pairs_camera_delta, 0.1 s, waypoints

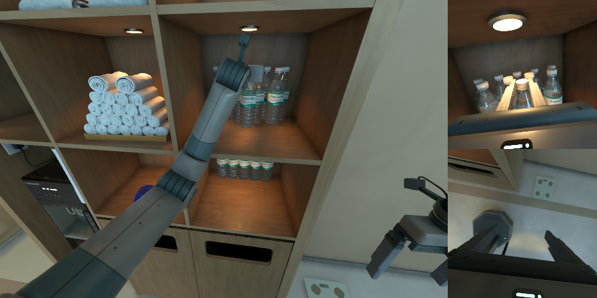R 414 285 382, 0 88 48, 99 5 -9, 128. L 102 -301 643, 31 -46 83, 95 15 -27, 32. Base. Head 6 29. Camera 1508, 0 -88 -48

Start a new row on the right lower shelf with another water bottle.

R: position x=+0 y=+0 z=+0 rotation rx=+0.1 ry=-0.1 rz=+0.1 | L: position x=+0 y=-7 z=-7 rotation rx=+0.3 ry=+0.1 rz=+0.4 grip=-8 | base forward=+0 left=+0 turn_left=+0.0 | head pan=-0.5 tilt=-0.3
